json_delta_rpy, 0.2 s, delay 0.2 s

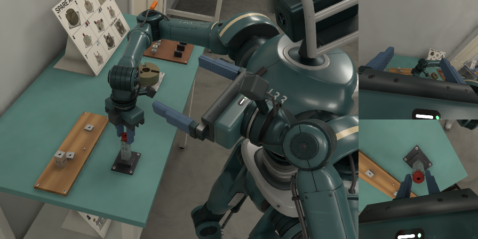R 397 -183 120, -1 1 -100, -53 85 1, 33. L 348 111 522, 57 -82 -7, -79 -57 23, 110. Base. Camera 512 521 852, -27 -68 -68, -95 29 9

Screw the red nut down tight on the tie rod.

{"right": {"grip": 0.10}}
